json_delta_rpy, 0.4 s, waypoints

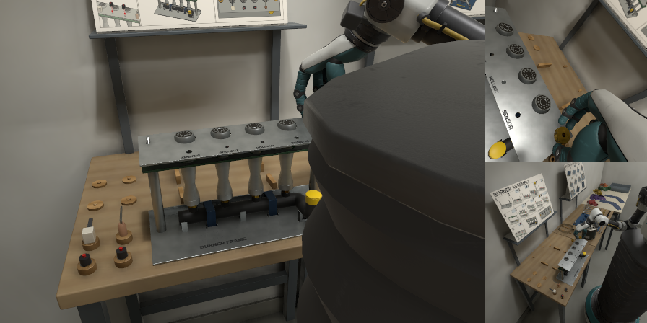R 365 -281 196, 0 -1 -100, 100 2 0, 28, tips 15 25 124, 24 68 126, 6 68 125, -10 39 63, -21 38 56. Base. Camera 52 248 393, 62 -65 -44, -73 -68 -2

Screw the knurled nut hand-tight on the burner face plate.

{"arm": {"position": {"x": -1.8, "y": -0.5, "z": -0.9}, "rotation": {"roll": 0.7, "pitch": 0.1, "yaw": 42.3}, "grip": 0.28, "thumb": {"thumb_x": 0.2, "thumb_y": 0.1, "thumb_z": 0.0}, "index": {"index_x": 0.0, "index_y": -0.2, "index_z": -0.1}, "middle": {"middle_x": 0.0, "middle_y": -0.1, "middle_z": 0.0}, "ring": {"ring_x": 0.0, "ring_y": 0.9, "ring_z": 2.6}, "little": {"little_x": 0.0, "little_y": 0.1, "little_z": 1.8}}, "base": {"forward": -0.1, "left": -0.1, "turn_left": -0.1}}
